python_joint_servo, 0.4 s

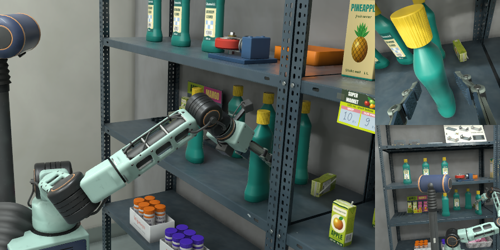R joints 103 79 122 86 -58 72 -22, 480 -377 126, 79 21 -57, 25 -97 -1, 74. Torso joints 44. Base. Camera -339 -1315 532, 52 82 -25, 85 -53 3
arm.servo_j([1.802, 1.376, 2.133, 1.502, -1.004, 1.249, -0.385])
arm.gripper.move(0.074)
torso.move(0.044)
base.move(0.000, 0.000, 0.000)

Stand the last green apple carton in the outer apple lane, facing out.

arm.servo_j([1.774, 1.367, 2.111, 1.494, -1.013, 1.223, -0.375])
